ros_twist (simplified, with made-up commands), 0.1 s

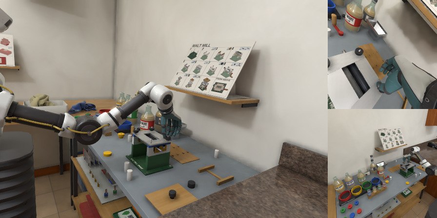R 700 -240 150, 0 0 -100, 89 45 0, 31, tips 13 24 124, 21 69 125, 4 70 125, -13 71 122, -28 72 109. Base. Camera 151 -970 471, 57 80 -22, 82 -56 8

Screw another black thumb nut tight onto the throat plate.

twist: {linear: {x: 0.060, y: -0.070, z: 0.002}, angular: {x: 0.00, y: 0.00, z: 0.00}}
gripper: {position: 0.033}
thumb: {thumb_x: 0.000, thumb_y: 0.000, thumb_z: 0.000}
index: {index_x: 0.000, index_y: 0.000, index_z: 0.000}
middle: {middle_x: 0.000, middle_y: 0.000, middle_z: 0.000}
ring: {ring_x: 0.000, ring_y: 0.000, ring_z: 0.000}
little: {little_x: 0.000, little_y: 0.000, little_z: 0.000}
cmd_vel: {linear: {x: 0.000, y: 0.000}, angular: {z: 0.00}}
